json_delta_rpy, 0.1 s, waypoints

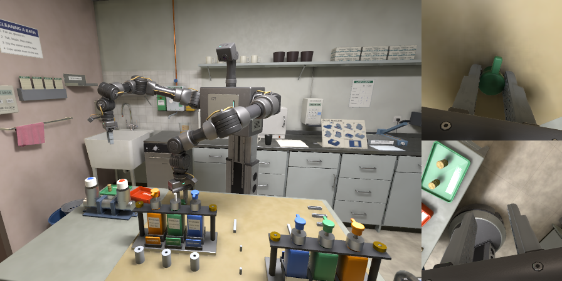R 578 -469 253, 0 1 -100, -25 -97 -1, 38. L 519 47 27, 0 0 -100, 97 -25 0, 26. Base. Camera 1114 702 553, -75 -61 -25, -63 78 0

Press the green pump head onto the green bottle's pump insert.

{"right": {"position": {"x": -0.2, "y": -0.4, "z": -0.2}, "rotation": {"roll": -0.3, "pitch": -0.1, "yaw": 0.6}}, "left": {"position": {"x": 0.2, "y": -0.3, "z": 7.3}, "rotation": {"roll": -0.2, "pitch": -0.1, "yaw": -0.7}, "grip": 0.00}}
